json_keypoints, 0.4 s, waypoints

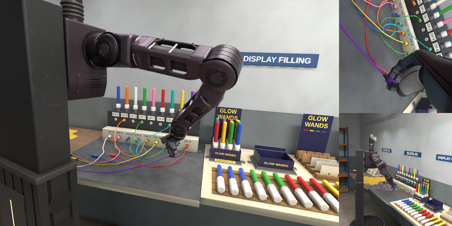R 299 -265 89, 23 -12 -97, 59 80 4, 7, tips 12 29 104, 20 48 105, 5 49 105, -9 36 47, -18 35 43. Base. Camera -379 -569 421, 88 43 -20, 45 -89 5
{"arm": {"points": [271.3, -250.8, 204.9, 291.0, -276.4, 88.5, 307.1, -254.5, 89.6], "thumb": [12.1, 28.6, 104.4], "index": [20.0, 48.2, 105.5], "middle": [5.2, 48.6, 104.8], "ring": [-8.8, 35.8, 46.8], "little": [-18.2, 35.0, 42.8]}, "base": [0.0, 0.0, 0.000]}

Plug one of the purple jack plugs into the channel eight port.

{"arm": {"points": [313.2, -235.4, 214.5, 338.5, -254.6, 98.3, 346.6, -236.2, 98.8], "thumb": [13.1, 40.8, 100.4], "index": [18.8, 42.1, 103.4], "middle": [4.5, 42.1, 102.3], "ring": [-8.5, 35.6, 46.8], "little": [-17.6, 34.1, 43.4]}, "base": [0.2, 0.0, -0.001]}
